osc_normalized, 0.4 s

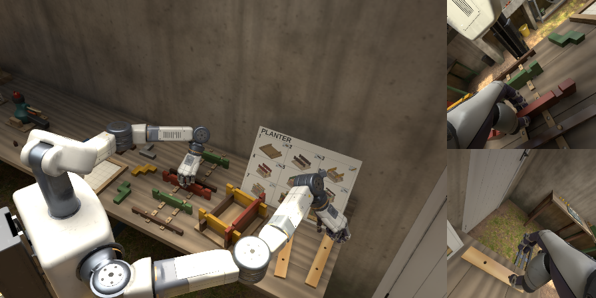R 747 -363 996, 0 1 -100, 41 -91 0, 54, tips 15 12 124, 24 81 125, 6 81 125, -10 40 66, -22 39 59. L 541 217 886, 1 0 -100, 91 41 1, 11, tips 15 -31 125, 24 -57 126, 7 -57 126, -10 -41 66, -22 -39 59. Base. Camera -14 -735 1994, 47 60 -64, 80 -60 2

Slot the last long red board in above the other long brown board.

[0.000, 0.000, 0.000, 0.000, 0.000, 0.000, -0.12, 0.000, 0.000, 0.000, 0.000, 0.000, 0.000, 0.000, 0.000, 0.000, 0.000, 0.000, 0.000, 0.000, 0.000, 0.000, 0.001, 0.000, 0.055, 0.000, 0.000, 0.000, 1.00, 0.017, -0.138, -0.059, -0.013, 0.064, -0.030, -0.004, 0.059, -0.024, 0.001, 0.002, -0.025, 0.006, 0.000, -0.021, 0.000, 0.000, 0.000]
